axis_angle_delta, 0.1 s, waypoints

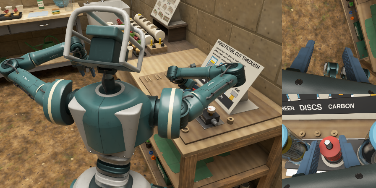R 523 -298 136, 53 -55 -65, -73 -69 -1, 35. L 406 272 235, 34 0 -94, 0 -100 0, 51. Base. Camera -613 -270 834, 81 20 -55, 22 -98 -4

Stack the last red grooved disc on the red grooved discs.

right position: 0.0 0.0 0.0; rotation: 0.66 0.73 0.21 0.6; gripper: 2.9
left position: 0.0 0.1 -0.1; rotation: -0.35 -0.93 -0.16 0.2
base: 0.0 0.0 0.0
